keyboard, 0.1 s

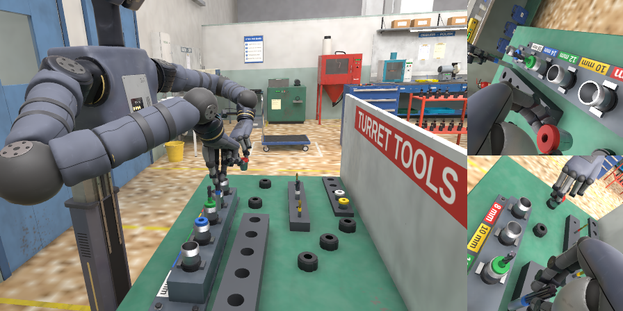R -51 274 717, 1 100 0, 32 0 95, 5, tips 15 34 124, 24 54 126, 6 54 125, -10 43 56, -22 42 51. L 21 318 993, 23 96 -14, 53 0 85, 24, tips 15 -25 124, 24 -65 126, 6 -64 125, -10 -42 56, -22 -42 51. Base. Camera 494, -1 29 96, 100 4 0

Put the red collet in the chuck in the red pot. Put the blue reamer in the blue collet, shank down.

R> a13 r1 s10 q1 x5 L> a18 s3 e4 x15
